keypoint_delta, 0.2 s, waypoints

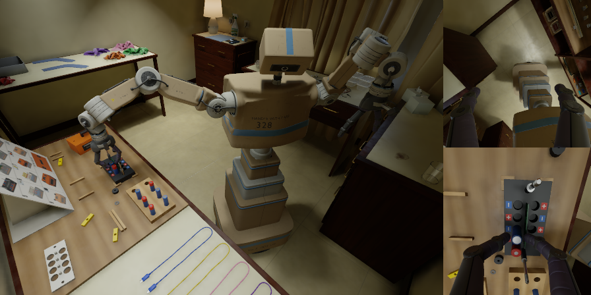R -473 677 696, 1 100 0, 71 -1 71, 22, tips 0 -20 146, 0 19 146. L 507 443 643, 0 100 0, -97 0 -25, 126, tips 0 75 146, 0 -74 147. Base. Camera 1556, 1 64 77, 100 -2 0

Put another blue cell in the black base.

R500499500497499496503499503t500500500i500502500 L500500500500500500500500500 B500500500
